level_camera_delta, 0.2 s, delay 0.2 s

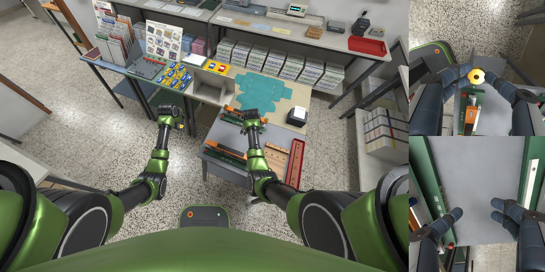R 270 832 531, 0 100 -1, -42 -1 -91, 43, tips 0 -31 146, 12 30 147, -12 30 147. L -151 779 522, 0 100 0, 37 0 93, 18, tips 0 20 145, 12 -15 147, -12 -17 146. Base. Camera 961, 0 87 50, 100 0 0

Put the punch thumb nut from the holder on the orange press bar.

R499499499500500500499t500500500i500500500m500500500 L499499499500500500485t500490497i500509497m500509497 B456542378
